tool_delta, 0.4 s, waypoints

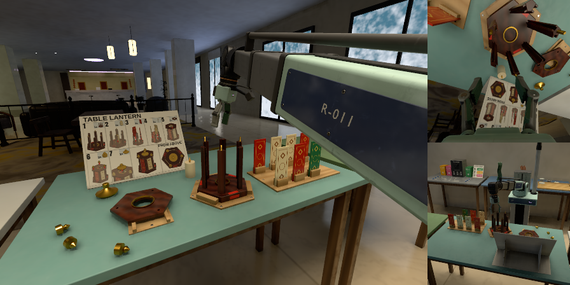R 22 121 732, -21 97 9, -52 -3 -85, 66. Camera 365, 0 26 97, 100 2 0

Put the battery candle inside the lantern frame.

R385515627500525477500
